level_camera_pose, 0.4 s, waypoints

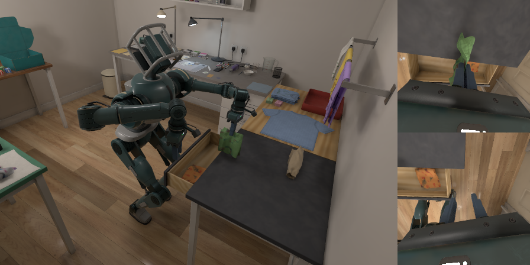R -50 615 736, 1 100 0, -27 0 -96, 36. L 219 678 1000, -9 98 -15, -51 -17 -84, 3. Base. Camera 1592, 4 57 82, 100 -6 0
R488654434501600500473500404036 L555670500491598485449483416003 B500500500

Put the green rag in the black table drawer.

L526676502489598482450479416000
